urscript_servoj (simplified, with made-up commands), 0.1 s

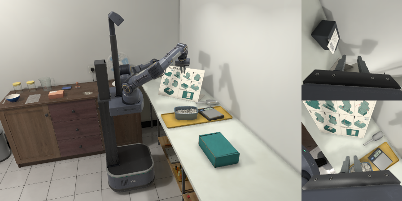R joints 46 43 90 82 -51 90 -23, 501 -204 337, 17 29 -94, 87 -50 0, 12. L joints 73 91 109 56 -40 65 11, 611 483 180, 76 -65 -9, 7 -5 100, 36. Torso joints 582. Base. Camera -109 -1919 935, 17 89 -43, 98 -21 -4
right: servoj([0.8050, 0.7422, 1.5752, 1.4357, -0.8922, 1.5676, -0.4060])
right: rq_move(227)
left: servoj([1.2823, 1.5872, 1.9100, 0.9737, -0.7049, 1.1339, 0.1972])
left: rq_move(173)
set_torso([0.582])
set_base([0.000, 0.000, 0.0000])

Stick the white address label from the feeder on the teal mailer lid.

left: servoj([1.2747, 1.6600, 1.8779, 0.9211, -0.7019, 1.1339, 0.0944])
